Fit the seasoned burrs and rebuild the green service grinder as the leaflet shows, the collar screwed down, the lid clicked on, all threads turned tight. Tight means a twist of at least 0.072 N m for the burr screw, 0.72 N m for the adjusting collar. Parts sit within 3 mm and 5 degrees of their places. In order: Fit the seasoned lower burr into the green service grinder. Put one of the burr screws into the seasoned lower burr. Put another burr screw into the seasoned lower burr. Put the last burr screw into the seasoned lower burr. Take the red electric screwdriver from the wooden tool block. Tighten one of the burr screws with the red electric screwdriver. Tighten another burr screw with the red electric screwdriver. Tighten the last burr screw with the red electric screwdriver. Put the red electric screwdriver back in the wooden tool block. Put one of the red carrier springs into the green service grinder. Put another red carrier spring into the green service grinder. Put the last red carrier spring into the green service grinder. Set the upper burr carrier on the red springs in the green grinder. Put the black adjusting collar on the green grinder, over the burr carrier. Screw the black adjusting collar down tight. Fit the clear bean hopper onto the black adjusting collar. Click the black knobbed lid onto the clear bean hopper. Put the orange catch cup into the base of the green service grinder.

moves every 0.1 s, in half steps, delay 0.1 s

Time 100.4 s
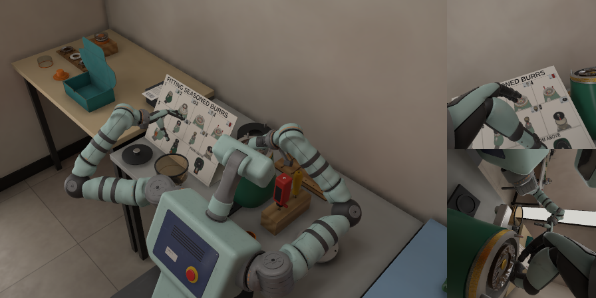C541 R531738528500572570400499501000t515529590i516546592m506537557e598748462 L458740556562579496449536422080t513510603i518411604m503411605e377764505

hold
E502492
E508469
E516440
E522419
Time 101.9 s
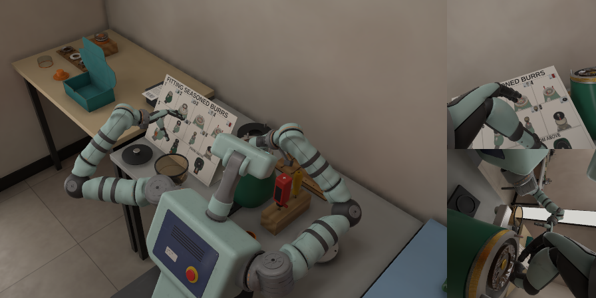C541 R531738528500572570400499501000t515529590i516546592m506537557e598748462 L458740556562579496449536422080t513510603i518411604m503411605e377764505

R501510497
R501508497
R501508497
R501508497
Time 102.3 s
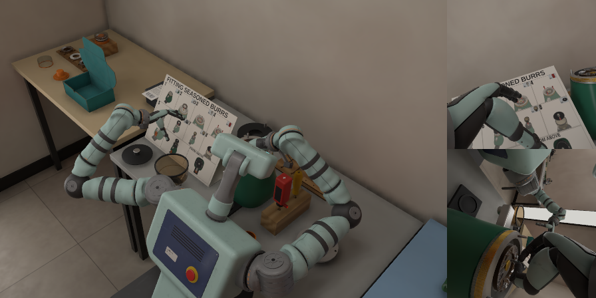C541 R531741528500572570400499501000t515529590i516546592m506537557e598750462 L458740556562579496449536422080t513510603i518411604m503411605e377764505

R500504496
hold
hold
hold
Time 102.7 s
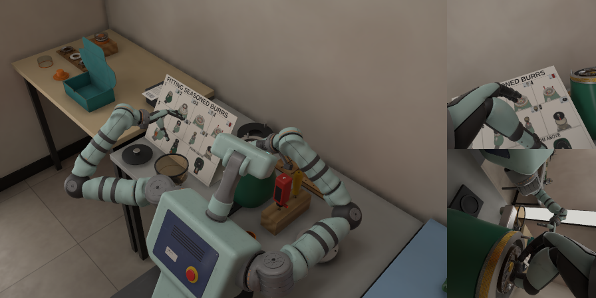C541 R531742528500572570400499501000t515529590i516546592m506537557e599751462 L458740556562579496449536422080t513510603i518411604m503411605e377764505

R499500498
R499504498
R501506497
R501506497
R500504496
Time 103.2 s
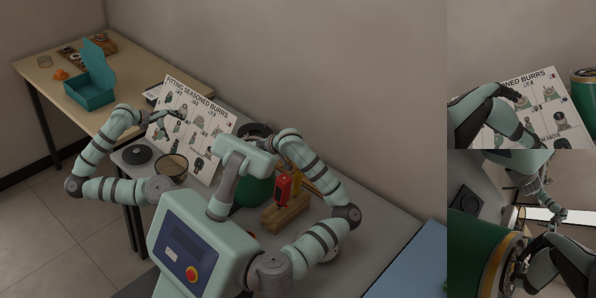C541 R531743528500572570400499501000t515529590i516546592m506537557e599752462 L458740556562579496449536422080t513510603i518411604m503411605e377764505

R500500493
R500498493
hold
hold
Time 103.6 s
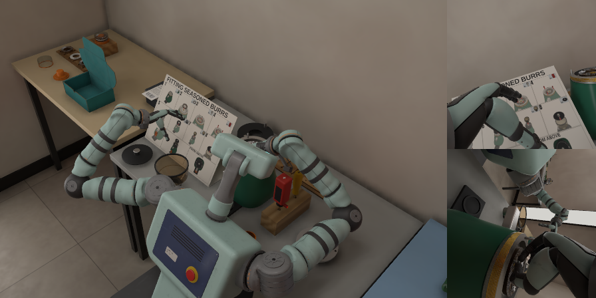C541 R531744528500572570400499501000t515529590i516546592m506537557e599753462 L458740556562579496449536422080t513510603i518411604m503411605e377764505

Rt501502500
Rt500501500i500499500
Rt500499500i500501500
Rt500498500i500502500
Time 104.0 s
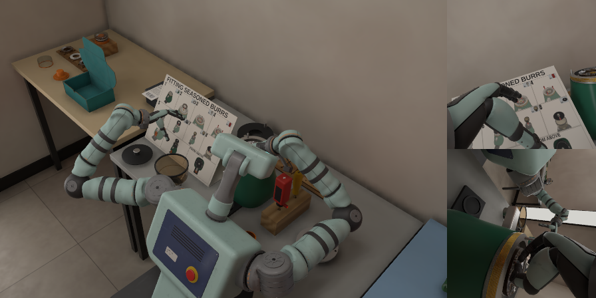C541 R531744528500572570400499501000t515529591i515546592m506537557e599753462 L458740556562579496449536422080t513510603i518411604m503411605e377764505

Rt500497500i500505500m500500501
Rt500494500i499508500m500500502
Rt500497500m500500503
Rm500500503
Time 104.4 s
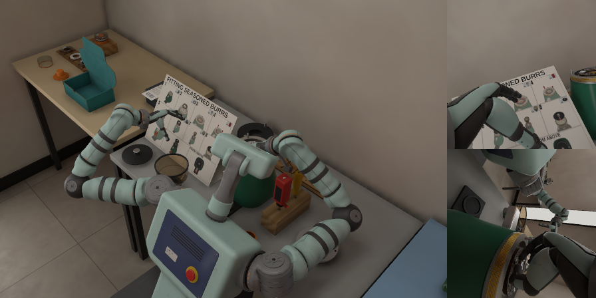C541 R531744528500572570400499501005t515526591i515551592m506537558e599753462 L458740556562579496449536422080t513510603i518411604m503411605e377764505

Rm500500503
hold
Ri500500499
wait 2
R499484498
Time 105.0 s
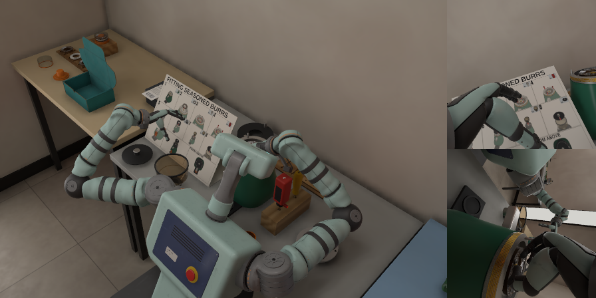C541 R531744528500572570400499501009t515524591i515554591m506536562e599753462 L458740556562579496449536422080t513510603i518411604m503411605e377764505

R499474498
R500470496
R500470496
hold
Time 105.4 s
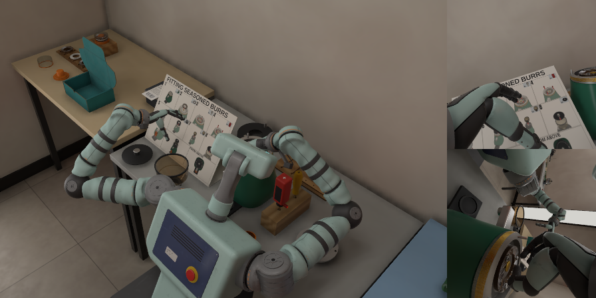C541 R531739528500572570400500501009t515524591i515554591m506536562e599750462 L458740556562579496449536422080t513510603i518411604m503411605e377764505

R501492497
hold
hold
R499478498
R499460498
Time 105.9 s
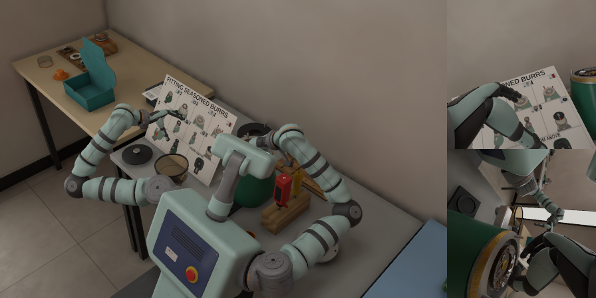C541 R531738528500572569400499501009t515524591i515554591m506536562e598747462 L458740556562579496449536422080t513510603i518411604m503411605e377764505

R498456497
R500460496
R501476497
R501490497
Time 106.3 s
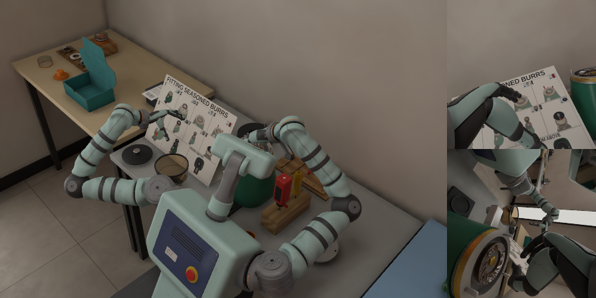C541 R531730528500572569400499501009t515524591i515554591m506536562e596742462 L458740556562579496449536422080t513510603i518411604m503411605e377764505

hold
hold
hold
R497486495501500497500e499486494 L497486495502500499500e497484495
R496470493e495466487 L496470493e491464489
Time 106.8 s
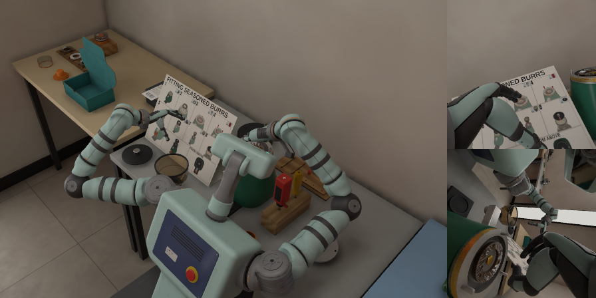C541 R531729528500572569400500501009t515524591i515554591m506536562e596739462 L458740556562579496449536422080t513510603i518411604m503411605e376763504

R494454490502500499500e490456483 L495456491502500499500e488448491
R495448491e487452482 L495448491e485438495
R498446497e485450483 L497448495502500499500e486434499
R502452499500500500500e486454485 L499450498e485438502
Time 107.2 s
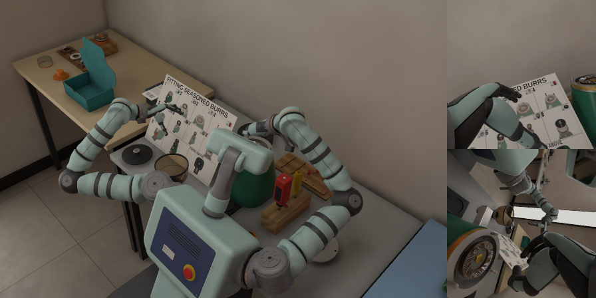C541 R530718527501571570400501501009t515524591i515554591m506536562e593727458 L457730555563578497450538422080t513510603i518411604m503411605e373751502

R502458499e487460485 L502456499e486442504
R502458499e487458485 L502456499e487442505
R501458497e487458485 L501456497e489442504
R501458497e486460487 L501456497e489444504
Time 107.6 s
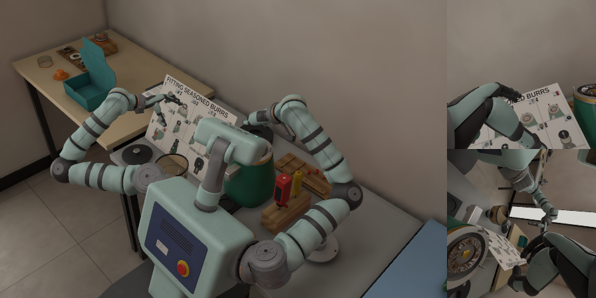C541 R530710527501571570400501500009t515524591i515554591m506536562e591720455 L457722555563578497450538422080t513510603i518411604m503411605e371741502

R502460499e486462487 L501460497e490446506
R502458499e486460487 L502458499e491444508
R503460498e486460487 L502458499498500501500e492444509
R504466500e487466489 L503464501e492448509
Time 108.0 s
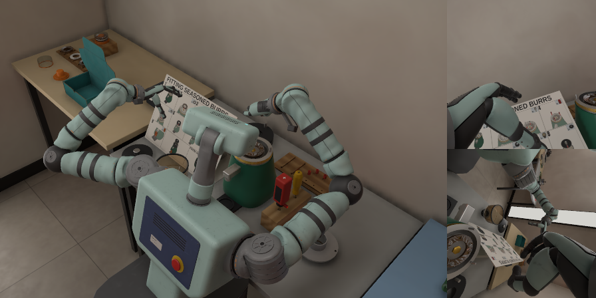C541 R530701527501571570400501500009t515524591i515554591m506536562e588710452 L457713555563578497449538423080t513510603i518411604m503411605e368729502

R504478500498500501500e488476491 L504474500e492456507
R503490501 L504488500501500502500e497476506
R503498501 Le501494506
hold
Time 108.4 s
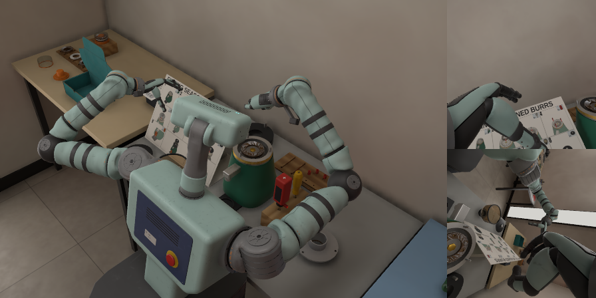C541 R531697528500572570400500500009t515524591i515554591m506536562e585705450 L458708556562578496449537422080t513510603i518411604m503411605e367721504

hold
hold
hold
L497494495500500500500 E493513
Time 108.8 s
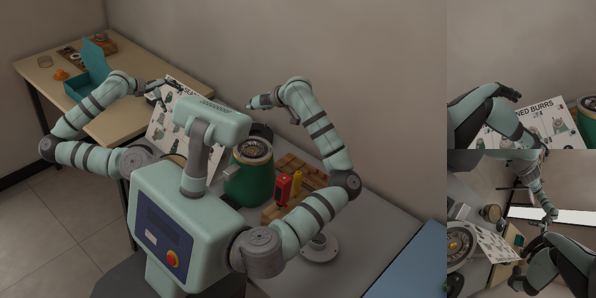C541 R531697528500572569400500500009t515524591i515554591m506536562e585705450 L458708556562578496449537422080t513510603i518411604m503411605e367721504

R500496496 E477539
E458571
L501496497 E444595
E441601
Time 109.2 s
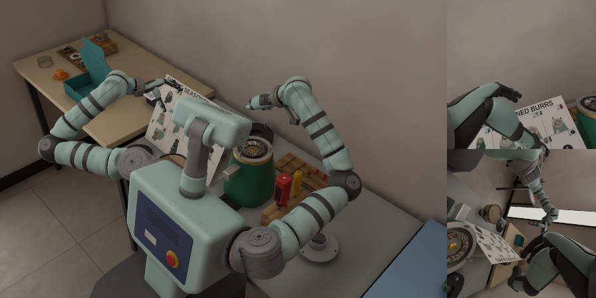C541 R531697528500572569400500500009t515524591i515554591m506536562e586705450 L458708556562579496449536422080t513510603i518411604m503411605e367721504

E451584
E470553
hold
hold
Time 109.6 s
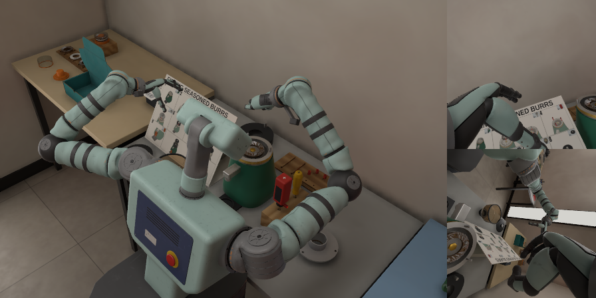C541 R531697528501572569400500500009t515524591i515554591m506536562e586705450 L458708556562579496449537422080t513510603i518411604m503411605e367721504

hold
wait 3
Ri500500501
Rt500497504i499504506m499500505
Rt500487511i500515512m499505520
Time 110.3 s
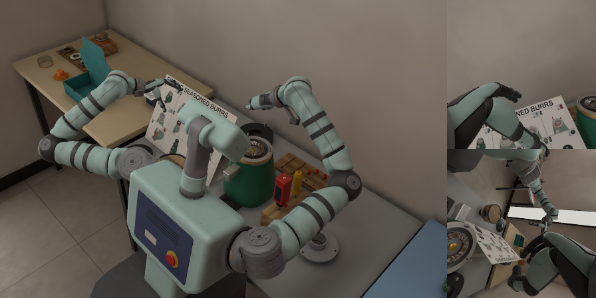C541 R531697528501572569400500500009t515524591i515555592m505536562e586705450 L458708556562578496449537422080t513510603i518411604m503411605e367721504

Rt499476513i501526512m498525537
Rt500473509i502526506m497545536
Rt499478502i504516501m499546521
Rt498488499i503508499
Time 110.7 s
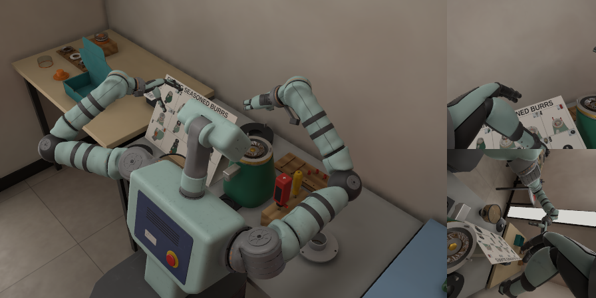C541 R531697528501572569400500500065t515498605i515584605m502568604e586705450 L458708556562578496449537422080t513510603i518411604m503411605e367721504

Rm501514499
Rt499498499m501505499
Rt500503501i500499501m501500500
R504502493493508504500t500509501i500495501m500495500
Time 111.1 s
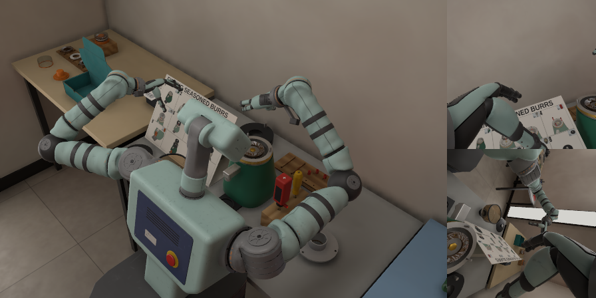C541 R531697528501572569400500500081t513490603i518588605m503589605e586705450 L458708556562578496449537422080t513510603i518411604m503411605e367721504

R508508486482518508500i500495501
R513520477478524509500i500495500m500495500
R517532470476524511500t500502500i500496500m500495500
R521542463475524509500i500497500m500495500
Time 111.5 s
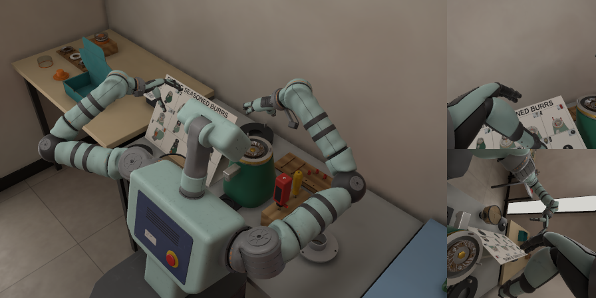C541 R533701524505581559401495515070t513499605i518581606m503583605e587704447 L458708556562578496449537422080t513510603i518411604m503411605e367721504

R524546460475524509500t500505500m500499500
R525548458475524512500t499500500i500501500m500499500
R527548454475524512500t500499500i500499500
R527548451475524509500m500499500
